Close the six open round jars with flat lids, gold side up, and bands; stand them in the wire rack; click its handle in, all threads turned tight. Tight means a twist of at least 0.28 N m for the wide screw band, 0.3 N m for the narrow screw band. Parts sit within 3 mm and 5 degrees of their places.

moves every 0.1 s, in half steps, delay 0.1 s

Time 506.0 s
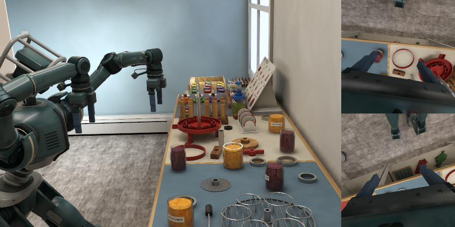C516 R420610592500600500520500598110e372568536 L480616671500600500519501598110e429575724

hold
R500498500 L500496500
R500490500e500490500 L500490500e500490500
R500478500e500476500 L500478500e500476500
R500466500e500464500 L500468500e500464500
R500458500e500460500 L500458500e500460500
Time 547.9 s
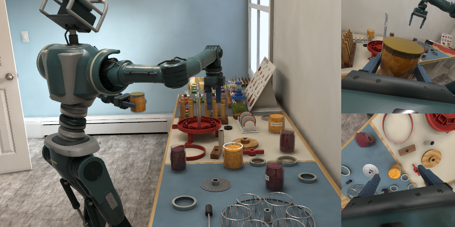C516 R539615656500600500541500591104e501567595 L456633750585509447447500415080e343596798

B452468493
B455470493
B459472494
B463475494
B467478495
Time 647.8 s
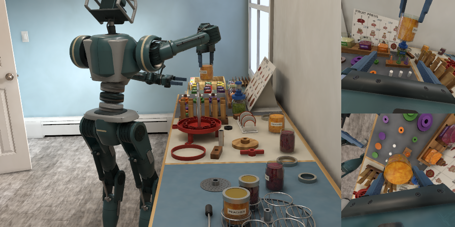C516 R546609852500600500578500563077e549554777 L515632866597509477477500403110e390607879

R424548535
R431534528
R437522522e485502537
R441516517e484496534
R442512515e482494534
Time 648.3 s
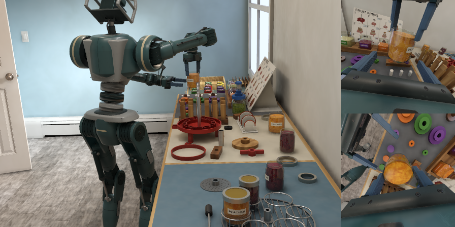C516 R526621861500600500578500563077e546557789 L515633866597509477477500403110e390608879

R444508514
R449504514
R456504510
R468502508
R480500503
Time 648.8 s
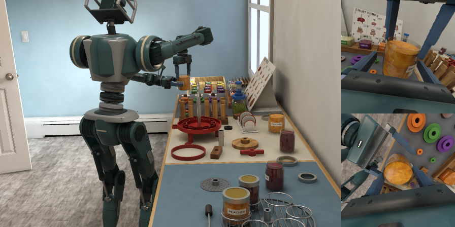C516 R512624865500600500578500563077e542557797 L515633866597509477477500403110e390608879

R490496503
R497496501
hold
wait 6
L499502497
L499502496500500500460
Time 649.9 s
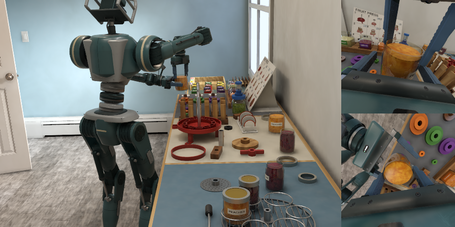C516 R510625865500600500578500563077e541557798 L515633866597509477477500403110e390608879

L499502497500500500460
L501500498500500500460
L500500500500500500460
L500500500500500500460
L498500499500500500460
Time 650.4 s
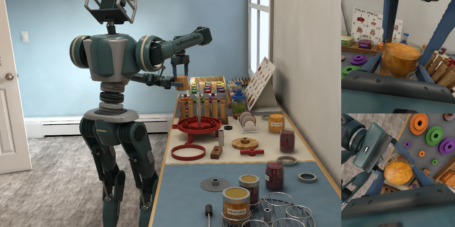C516 R510625865500600500578500563077e541557798 L515633865597509477476500403081e390608879

L498500499500500500490
L500500500500500500490
L500500500500500500490
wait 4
R501500498498500499517
hold
hold
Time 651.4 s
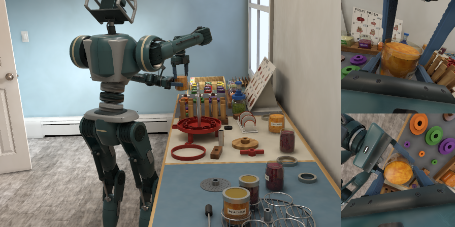C516 R510625865500600500578500563082e541557798 L515634866597510477477500403081e390608879

R498500499
R498492499
R498480499
R508462488501502498496
R525446471499506497500
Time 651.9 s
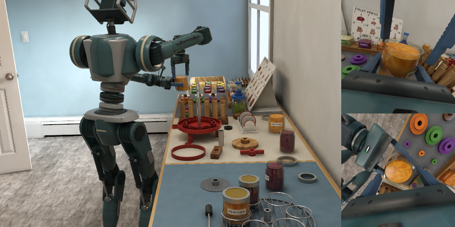C516 R510623865500600499578501563094e540556798 L515634866597509477477500403081e390608879

R548452449495510496500
R569476425491516495500
R583494409489520494500
R587500404487520493500e533502414
R585500403487520493500e526502414
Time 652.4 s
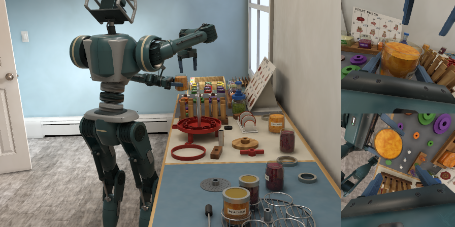C516 R524614850503600494584500554090e547553783 L515633866597509477476500403081e390608879

R585498403487520493500e520506414
R585498403487520493500e515512414
R585500405487520493500e512518419
R585500405487520495500e507516422
R585498405487520495500
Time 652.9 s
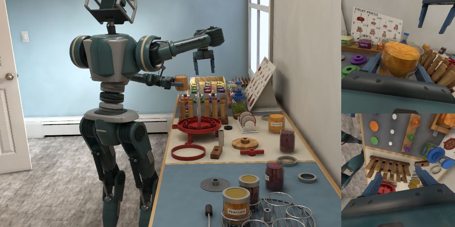C516 R547614824507598483593500537090e553555760 L515633865597509477476500403081e390608879

R585504405487520495500
R585512405487520495500
R582524406486518497500
R578540411488518498500
R574558418488518498500
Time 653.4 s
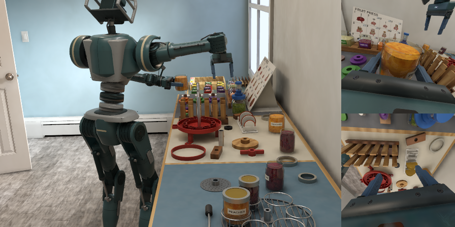C516 R569617799506595470598500519090e552562742 L515633865597509477476500403081e390608879

R567572424489516496500
R560584432491514497500
R552594442492512497500
R543594450494510500500
R536586458494508498500
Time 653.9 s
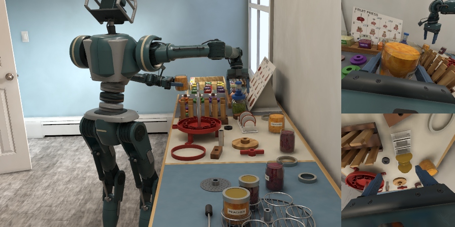C516 R586637780502592461600500505090e551568736 L515633865597509477477500403081e390608879

R528566470496506499500
R517542481498504499500
R510522491
R504508495
hold
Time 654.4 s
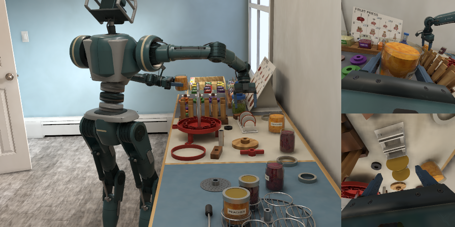C516 R593652772500591457600500500090e552571740 L515633865597509477477500403081e390608879

hold
hold
hold
R500508500
R500520500
R499536497
